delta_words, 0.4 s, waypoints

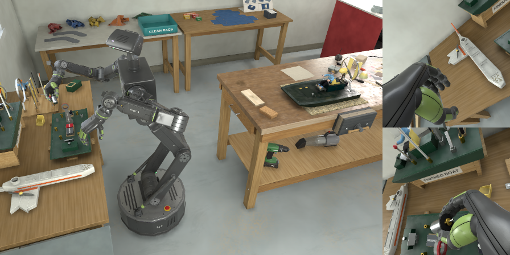R -818 1015 1552, 41 45 -79, -87 44 -20, 20, tips 16 28 124, 24 63 125, 7 63 126, -10 43 56, -22 42 51. L -435 908 1058, 0 100 0, 95 0 31, 42, tips 15 -18 125, 21 -74 125, 4 -75 125, -12 -76 122, -28 -76 109. Base. Camera 1231, 1 62 78, 100 -1 0

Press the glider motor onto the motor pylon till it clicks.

R right 25 down 32 away 31 tipnear 16 cw 7 tipright 7 close 15t502521493i499492497m499486493r500500500l500500500 L left 52 down 7 away 61 tipaway 0 close 4t500498500i500502499m500502500r500502500l500500500 B500500500
